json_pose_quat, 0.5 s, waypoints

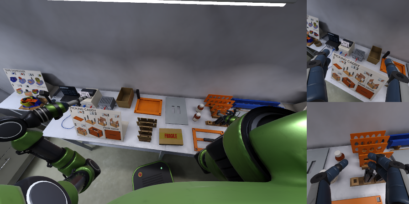R 366 -660 215, 78 -35 -52, -39 -92 3, 46, tips 0 -32 145, 12 31 146, -12 31 146. L 524 332 489, 84 0 -54, 0 -100 0, 126, tips 0 75 145, 12 -74 147, -12 -74 147. Base. Camera 103 -19 922, 57 -14 -81, -24 -97 0
{"right": {"position": [0.366, -0.660, 0.215], "rotation": [0.110, 0.857, -0.168, 0.475], "gripper": 0.046, "thumb": [0.000, -0.032, 0.145], "index": [0.012, 0.031, 0.146], "middle": [-0.012, 0.031, 0.146]}, "left": {"position": [0.524, 0.332, 0.489], "rotation": [0.000, -0.876, 0.002, -0.482], "gripper": 0.126, "thumb": [0.000, 0.075, 0.145], "index": [0.012, -0.074, 0.147], "middle": [-0.012, -0.074, 0.147]}, "base": [0.000, 0.000, 0.000]}

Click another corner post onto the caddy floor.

{"right": {"position": [0.343, -0.691, 0.194], "rotation": [0.112, 0.858, -0.170, 0.472], "gripper": 0.047, "thumb": [0.000, -0.033, 0.145], "index": [0.012, 0.032, 0.146]}}
